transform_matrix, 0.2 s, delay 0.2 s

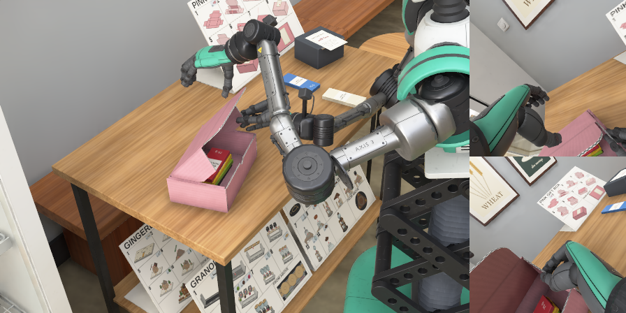R 525 -9 123, 95 27 -17, 27 -96 0, 0, tips 15 37 124, 17 51 125, 5 51 124, -12 48 120, -27 50 108. L 580 62 259, 24 -5 -97, -95 21 -24, 73, tips 15 -3 125, 21 -91 125, 4 -91 125, -12 -91 122, -27 -91 109. Base. Camera 177 1270 1040, 22 -75 -62, -97 -23 -6
right matrix: 0.161 0.272 0.949 0.525 0.043 -0.962 0.269 -0.009 0.986 -0.002 -0.166 0.123; gripper: 0.000; thumb: 0.015 0.037 0.124; index: 0.017 0.051 0.125; middle: 0.005 0.051 0.124; ring: -0.012 0.048 0.120; little: -0.027 0.050 0.108
left matrix: -0.213 -0.947 0.239 0.580 -0.977 0.207 -0.049 0.062 -0.004 -0.244 -0.970 0.259; gripper: 0.073; thumb: 0.015 -0.003 0.125; index: 0.021 -0.091 0.125; middle: 0.004 -0.091 0.125; ring: -0.012 -0.091 0.122; little: -0.027 -0.091 0.109
base: 0.000 0.000 0.000

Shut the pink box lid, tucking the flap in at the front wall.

right matrix: 0.163 0.276 0.947 0.525 0.043 -0.961 0.273 -0.009 0.986 -0.004 -0.168 0.122; thumb: 0.015 0.062 0.113; index: 0.020 0.036 0.119; middle: 0.005 0.044 0.120
left matrix: -0.111 -0.962 0.247 0.561 -0.994 0.108 -0.026 0.070 -0.002 -0.249 -0.969 0.240; ring: -0.012 -0.092 0.122; little: -0.028 -0.093 0.108
